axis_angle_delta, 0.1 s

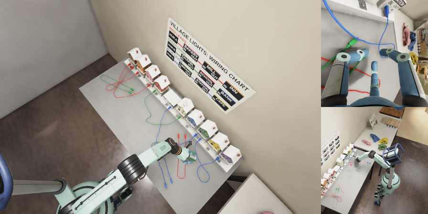R 645 -236 62, 36 -72 -59, -64 -65 41, 31, tips 0 -24 147, 20 11 147, -20 12 146. Base. Camera 388 -84 1247, 27 23 -93, 74 -67 5

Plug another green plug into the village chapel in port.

position: 0.0 0.0 0.0; gripper: 3.4; thumb: 0.0 -0.1 0.0; index: 0.1 0.0 0.0; middle: -0.2 0.1 0.0
base: 0.0 0.0 0.0
